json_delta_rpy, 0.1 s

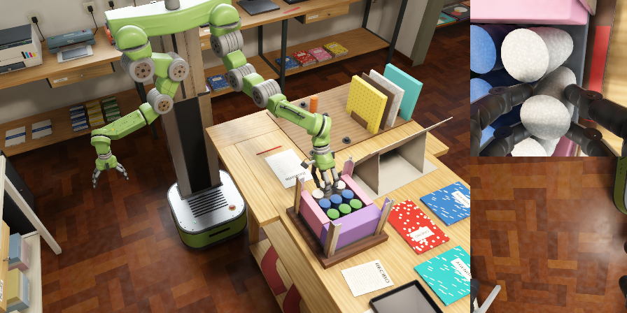R 128 -473 806, 2 -14 -99, 0 99 -14, 126, tips 18 -74 147, 18 74 147, -18 74 147, -18 -74 147. L 750 307 1009, 34 2 -94, -94 0 -34, 25, tips 19 20 146, 18 -21 147, -18 -21 146, -18 21 147. Base. Camera 1455 -315 2070, -67 25 -70, 40 92 -6

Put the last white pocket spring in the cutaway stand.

{"left": {"position": {"x": 1.7, "y": 0.0, "z": -0.7}, "grip": 0.08}}
